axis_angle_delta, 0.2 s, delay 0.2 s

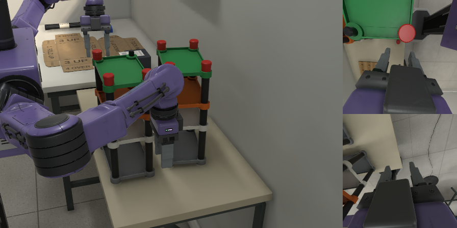R 401 -300 221, 0 0 -100, -5 -100 0, 52. L 324 171 343, -3 -24 -97, -99 16 -1, 52. Base. Camera 137 -1114 821, 29 83 -49, 95 -32 1

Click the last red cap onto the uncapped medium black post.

right position: 0.0 0.0 0.0
left position: 0.0 0.3 -10.9; rotation: 0.01 0.03 -1.00 1.4
base: 0.0 0.0 0.0
